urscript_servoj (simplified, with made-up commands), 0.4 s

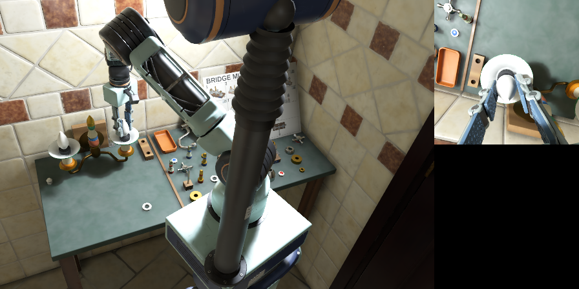R joints -25 53 -37 89 38 51 137, 585 3 180, 0 0 -100, -29 96 0, 33. Torso joints 423. Base. Camera -355 473 1049, 53 -52 -67, -64 -76 9
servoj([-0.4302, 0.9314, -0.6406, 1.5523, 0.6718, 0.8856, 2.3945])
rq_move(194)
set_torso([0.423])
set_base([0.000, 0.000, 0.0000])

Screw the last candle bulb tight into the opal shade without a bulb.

servoj([-0.4309, 0.9320, -0.6420, 1.5523, 0.6735, 0.8862, 2.4019])
rq_move(175)
